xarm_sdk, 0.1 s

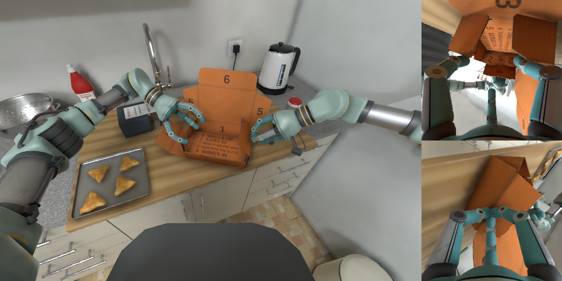R 508 -146 109, 13 74 -66, 12 65 75, 0, tips 0 -10 143, 6 1 142, -6 1 142. L 534 57 124, -37 -78 -51, 83 -3 -55, 88, tips 0 52 146, 45 -26 147, -45 -26 146. Base. Head 0 47. Camera 106 -1 527, 68 0 -73, 0 -100 0
right.set_servo_cartesian([507.9, -146.1, 108.7, 131.5, -0.2, 169.8])
right.set_gripper_position(0)
right.move_thumb(0.0, -10.2, 143.1)
right.move_index(6.1, 1.1, 141.8)
right.move_middle(-6.2, 0.9, 141.7)
left.set_servo_cartesian([534.2, 56.5, 124.5, -132.6, 41.2, 123.2])
left.set_gripper_position(525)
left.move_thumb(0.0, 52.1, 146.2)
left.move_index(44.8, -26.1, 146.8)
left.move_middle(-45.0, -25.7, 146.5)
base.move(0.0, 0.0, 0.0)
head.move(0.0, 46.9)

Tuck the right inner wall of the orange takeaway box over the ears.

right.set_servo_cartesian([508.2, -145.8, 108.4, 131.5, -0.2, 169.8])
right.set_gripper_position(54)
right.move_thumb(0.0, -14.2, 144.9)
right.move_index(10.6, 3.8, 144.5)
right.move_middle(-11.6, 4.7, 144.4)
left.set_servo_cartesian([534.5, 56.4, 123.7, -132.3, 41.1, 123.4])
left.set_gripper_position(533)
left.move_thumb(0.0, 53.2, 146.1)
left.move_index(45.1, -26.4, 146.8)
left.move_middle(-44.9, -26.0, 146.9)
head.move(-0.2, 46.9)
